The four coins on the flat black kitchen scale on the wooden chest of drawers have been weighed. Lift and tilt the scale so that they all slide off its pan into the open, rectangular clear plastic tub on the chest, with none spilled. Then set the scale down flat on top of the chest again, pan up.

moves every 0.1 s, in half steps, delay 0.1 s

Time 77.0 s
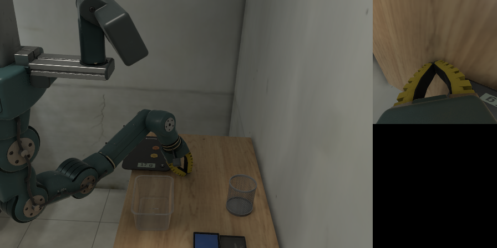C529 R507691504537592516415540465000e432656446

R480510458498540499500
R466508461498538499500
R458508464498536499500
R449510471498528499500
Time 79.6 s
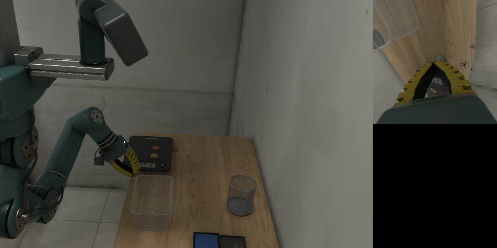C529 R464686496558582499418558502000e410665432

hold
R500500500
hold
R503500499
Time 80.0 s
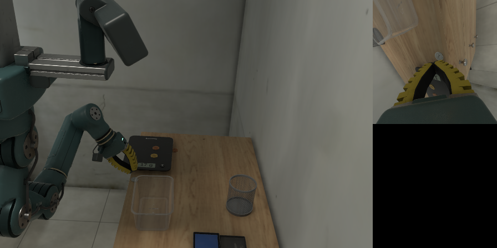C529 R463685497558582499418558502000e410665432

R511506494
R522512487
R526518484
R523520485
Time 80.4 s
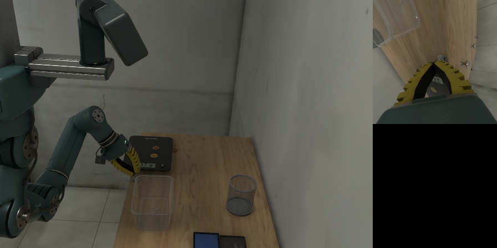C529 R467687495557582499418557502000e411665431

R514518493
R505512498
R500506500
hold
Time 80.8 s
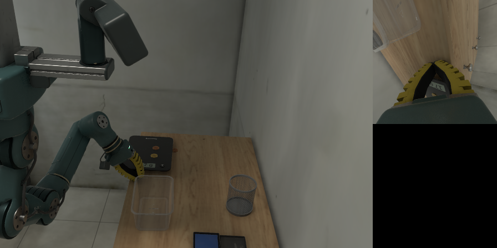C529 R469690494557582499418557502000e411666429

R500500500
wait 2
R500504500
hold
R500506500
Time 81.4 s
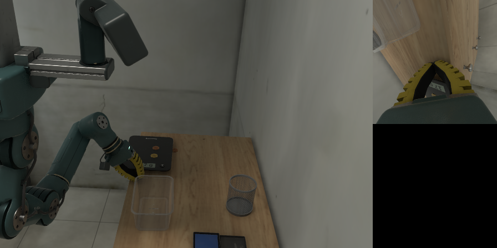C529 R469690494558582499418558502000e411666429

R498506499
R494506500
R489506500
R486506499
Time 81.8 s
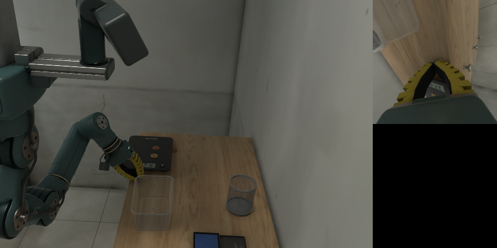C529 R469690494558582499418558502000e411667429

R486506499
R487506499
R490506498
hold
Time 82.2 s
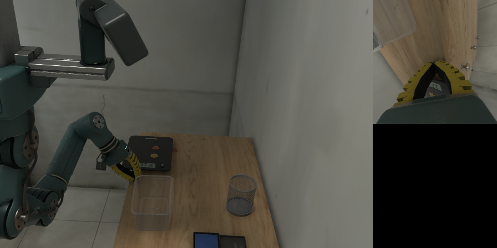C529 R466690494558582499418558502000e410667429

R496506499
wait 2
R498498499500500496500
R496490499498500488510
R487486499499500480506
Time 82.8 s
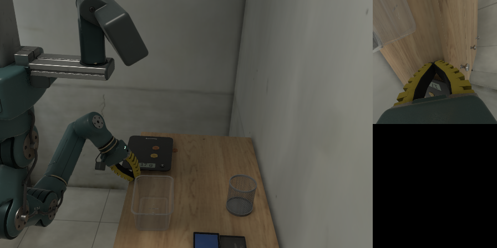C529 R466690494560580499420560502000e410667428

R478488500500500472508
R468494500499500465500
R463498501498500463505
R466502499499500463500
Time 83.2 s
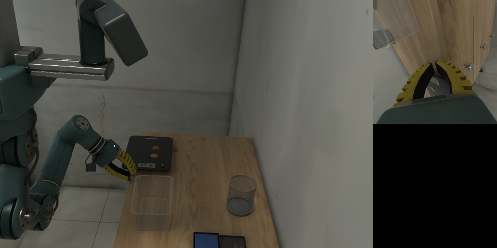C529 R460688494576565498435576502010e408669425

R475504499499500463500
R487510499499500463500
R497512501499500463500
R500512500499500463500
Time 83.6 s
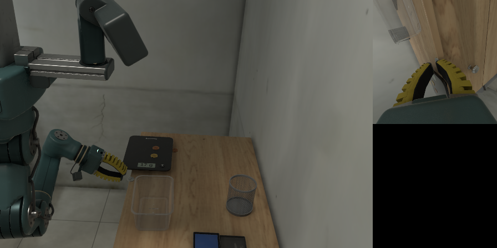C529 R456689494589545498455589501010e407672423

R500512500499500463500
R502514501498500463500
R502512501499498463500
R503510499499498470500
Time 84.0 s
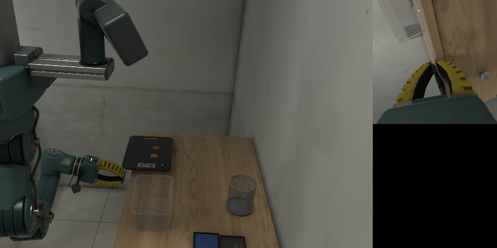C529 R456692494599514497486599500010e407676424

R501510498499500476500
hold
hold
R500500500500500500500
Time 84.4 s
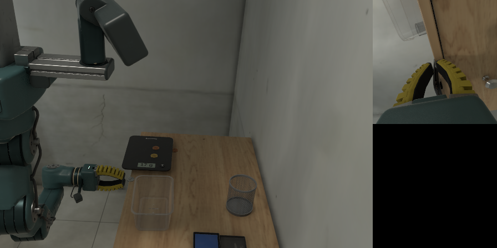C529 R456693494600500498500600500010e407677425

R500500500
R502500501
R509500499
R517500500
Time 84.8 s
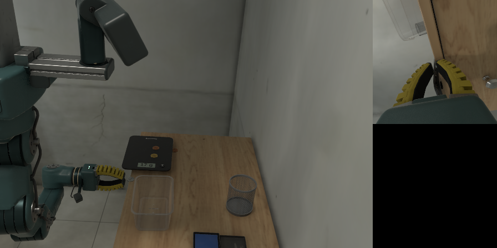C529 R456693494600500498500600500010e407677425

R519500501
R517500500
R509500499
hold
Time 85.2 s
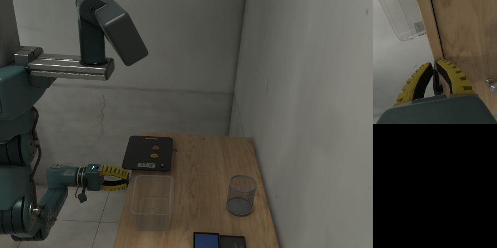C529 R460693494600500498500600500010e407677425

R503500499500500500503
R504500500
R504500500500500500497
hold
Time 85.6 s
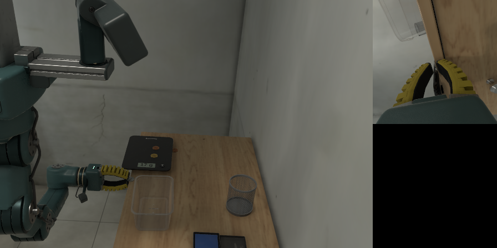C529 R460693494600500498500600500013e407677424

hold
hold
hold
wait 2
R504500501501500498503
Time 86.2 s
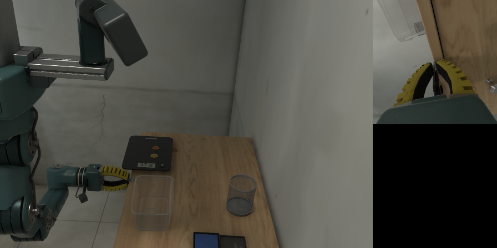C529 R460693494600500498500600500008e407677424

hold
R504500500500500500494
hold
hold
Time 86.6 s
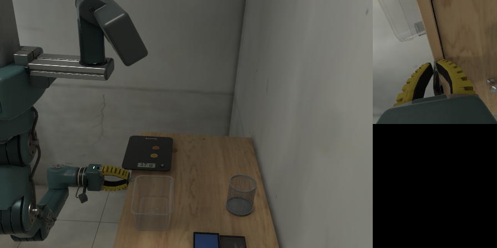C529 R460693494600500498500600500005e407677424

hold
hold
R504498501500500500495
hold
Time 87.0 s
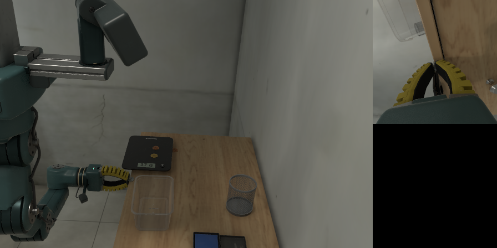C529 R460693494600500498500600500001e407677425

hold
hold
hold
hold
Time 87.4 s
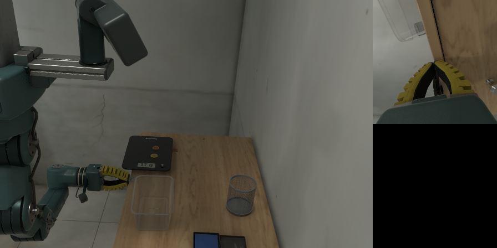C529 R460693494600500498500600500000e407677425

hold
R502496501
R500488500
R500476500
R497464501
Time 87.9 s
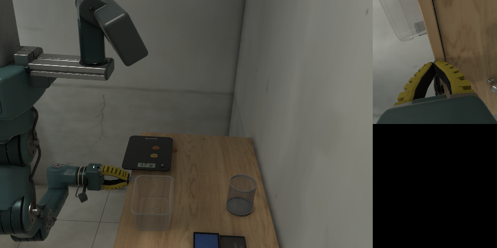C529 R460692494600500498500600500000e407677424

R497460501
R500462500
R501478498
hold
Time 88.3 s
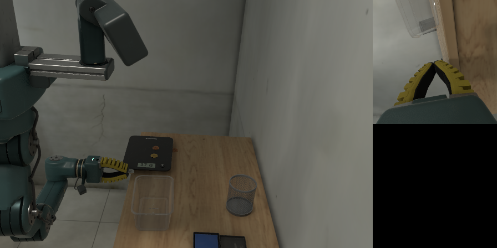C529 R459684494600500498500600500000e407675423

hold
R499500502
hold
R500494504498496506500
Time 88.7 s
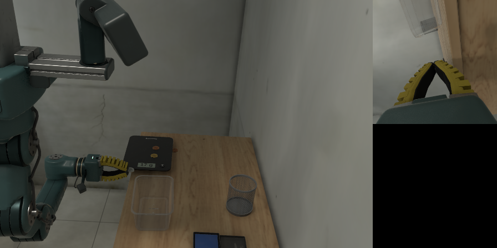C529 R459683494600500498500600500000e407675423

R503490510495492513500
R504486517494486521500
R505482526492482525500
R506486533491480529500
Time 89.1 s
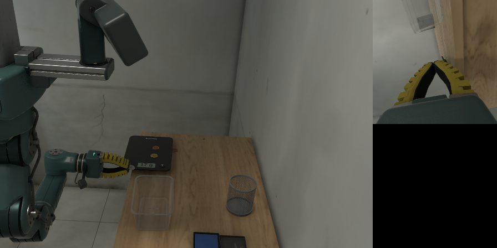C529 R460681496600509504491600497000e407674422

R507492542491480529500
R509498549491480529500
R508500550491478529500
R508500550490478531500
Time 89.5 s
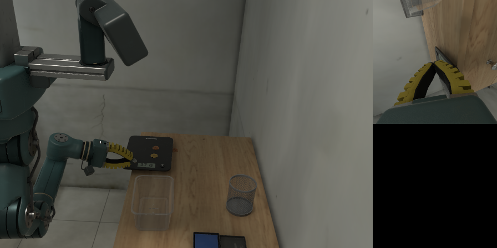C529 R462680505594531516471595487000e407671423

R510502551490480531500
R509502553491480529500
R507500552491480529500
R508502550491480529500
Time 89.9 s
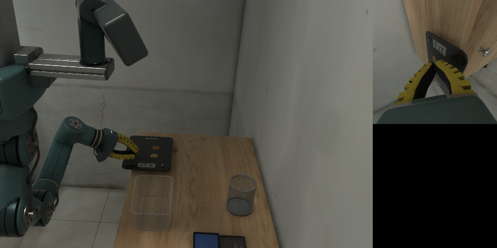C529 R464680516581552527454585475000e408668430

R508502550491480529500
R508502550490478531500
R508502550490478531500
R508504546492480527500
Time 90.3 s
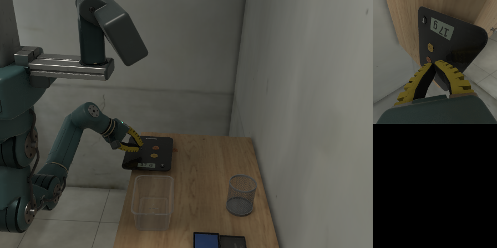C529 R466681529561572534441569459000e412660443

R506506539493484523500
R503512525495490517500
R502516512497494507508
R499516502
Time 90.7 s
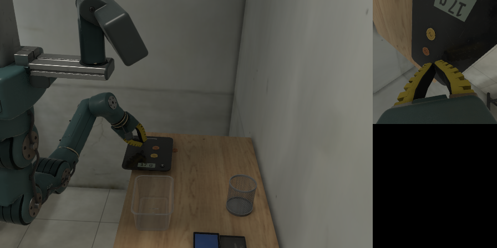C529 R467682536546581536436558450000e414657449

R498510499500500500508
hold
hold
R499498497
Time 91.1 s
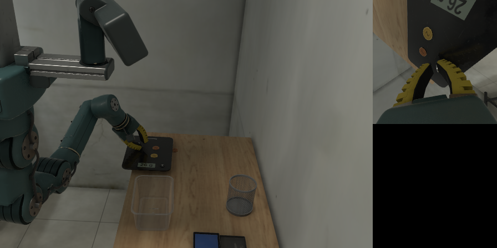C529 R467684536545582536436557449011e415657449

R495496496
R490494492
R485490488500500500503
R482488484
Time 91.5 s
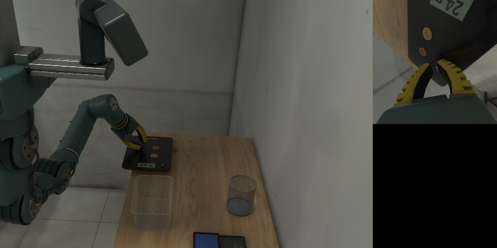C529 R465683535545582536436558449011e414657447

R485484488
R498478495500494500500
R514474501500486500495
R538484508499476502500
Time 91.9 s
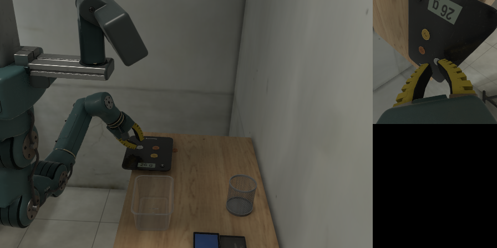C529 R463680533545582537437558448015e413657446

R554498517499468502494
R561504520500464500500
R559504519501462498500
R559504519501462498500
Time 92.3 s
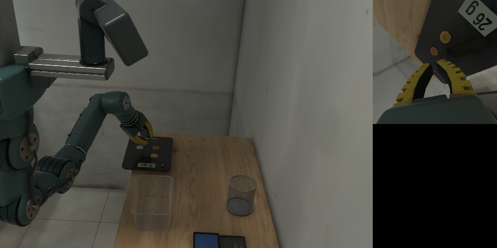C529 R473678536535582545450557435009e419655448

R559504519500464500497
R560506517500464500500
R560506517502464501495
R559508519502464501500
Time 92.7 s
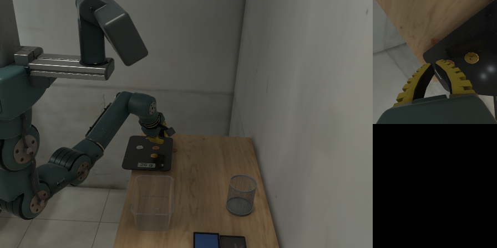C529 R486680540521582553470557424004e428651453

R557510520500464500500
R546522520500466500500e553462529
R531532519500472500500e542468525
R515536512500482500500e524484516
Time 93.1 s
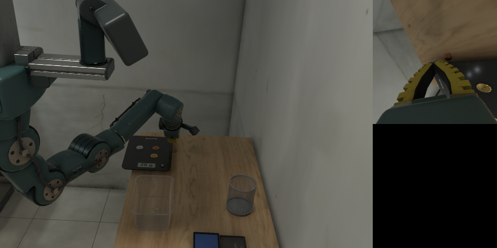C529 R498682545506582557491557419000e441643459

R504532506501492498500e510498506
R499524502e502504501
R498516499500500500500e498504499
Re496504499
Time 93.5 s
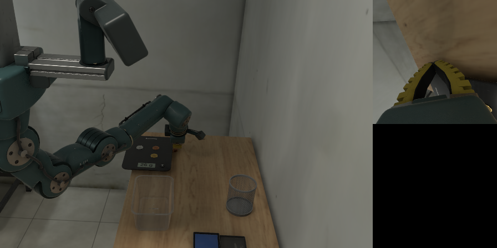C529 R500689546502582558498558418000e444641462

hold
R500500500
hold
hold
R500504500
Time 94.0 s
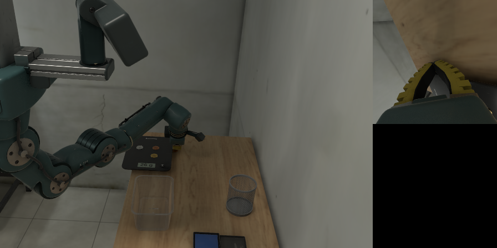C529 R500690546501582557498557418000e444641462

R500506500
R501508498
R501512492500504500500
R502512477498512499500
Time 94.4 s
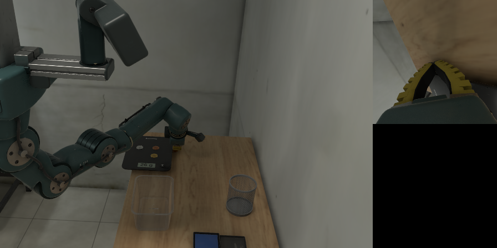C529 R500690546502582558498558418000e444642462

R504512458496518500500
R503514443493526502500
R506514436492530503500
R507514434490532503500
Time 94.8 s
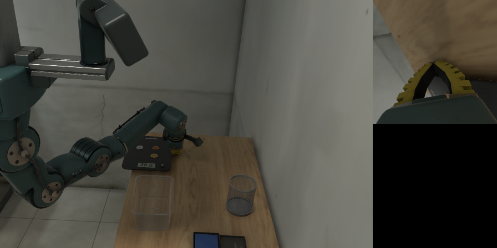C529 R501690537512583554482556419000e439647454

R509514433490534503500
R507514438490536505500
R508514443490536505500
R509514450490536505500
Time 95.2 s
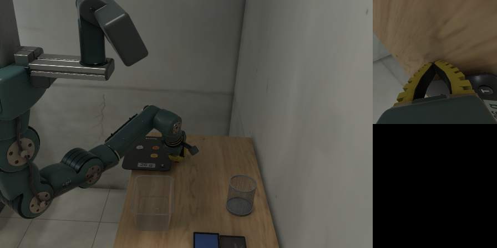C529 R503691526521586546463551422000e436650450

R509514454491536507500
R510514459491536507500
R510512459491536505500
R509514456491536505500
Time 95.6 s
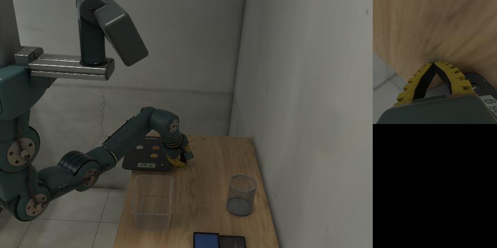C529 R506691517529589535442546432000e434651448

R506514457491538505500
R504512457494538504500
R502512458496536505500
R502512456497536503500
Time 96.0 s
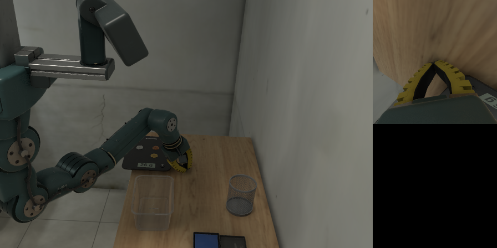C529 R507691509534591524424542449000e433652447

R500512457497538503500
R495512457497538503500
R491510458496538500500
R480510458496538499500
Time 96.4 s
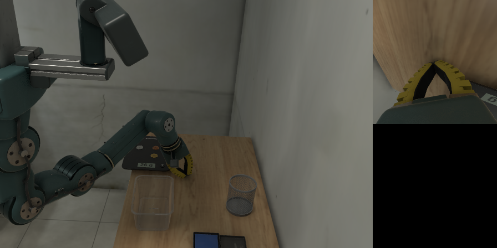C529 R507691502537592514413540472000e432653445

R468512462498536499500
R459510467498532499500
R452510470498528499500
R442510479498520499500
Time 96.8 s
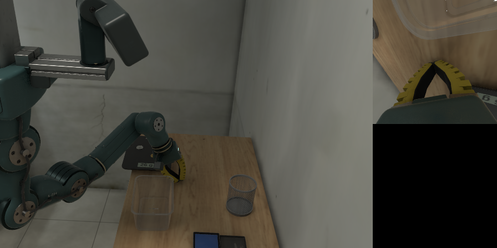C529 R501691495541591504409541494000e427656441

R434510487497512497500
R430510492497506497500
R429510494498504495500
R429510496497502490500
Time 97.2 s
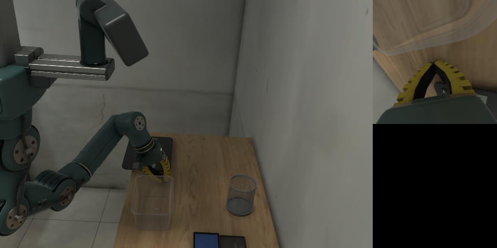C529 R488691492545590500410545502000e420659436

R429510496498502488500
R431510496499500487500
R435508496497500486500
R448508497497500490500
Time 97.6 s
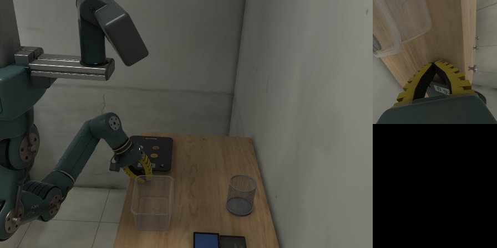C529 R474690492554584500416554503000e413662429

R465508497498500495500
R482508497
hold
hold
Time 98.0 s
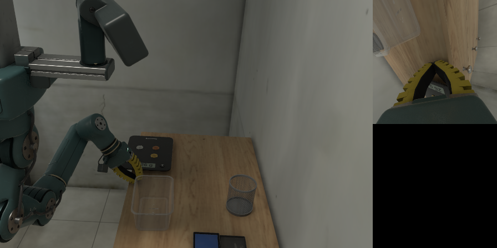C529 R468690492558582499418558503000e410663426

hold
R496500499
R496492500
R489482511
R484474524
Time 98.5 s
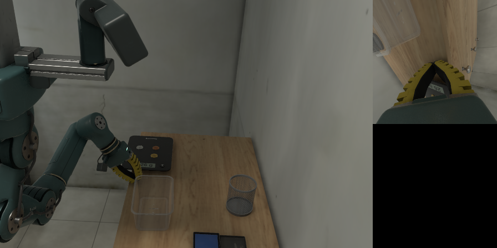C529 R467689492557582498418557502000e410663426

R480476529
R482484523
R490492513
hold
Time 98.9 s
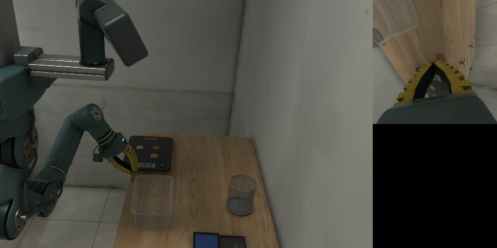C529 R464685497557582498418557502000e410661431

hold
hold
R511508494
R524514488
R527518485
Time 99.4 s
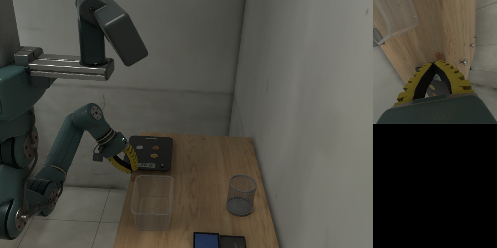C529 R464685497557582498418557502000e410661431

R524520488
R514518491
R506514496
hold
